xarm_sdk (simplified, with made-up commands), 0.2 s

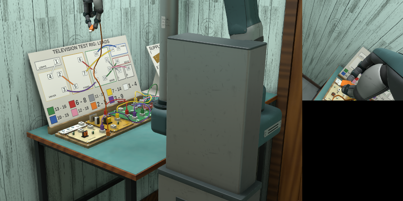R -34 510 496, -10 0 -99, -1 100 0, 2, tips 16 35 124, 17 58 125, 7 45 63. Base. Camera -1020 -550 698, 73 60 -31, 63 -77 0
arm.set_servo_cartesian([-34.1, 510.2, 496.2, -180.0, -5.8, -179.5])
arm.set_gripper_position(19)
arm.move_thumb(16.2, 34.7, 124.0)
arm.move_index(16.8, 58.2, 124.6)
arm.move_middle(6.7, 45.5, 62.9)
base.move(0.0, 0.0, 0.0)

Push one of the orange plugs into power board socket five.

arm.set_servo_cartesian([-28.5, 509.2, 472.0, -179.9, -5.4, -179.6])
arm.set_gripper_position(2)
arm.move_thumb(17.8, 49.7, 119.0)
arm.move_index(18.8, 43.7, 118.8)
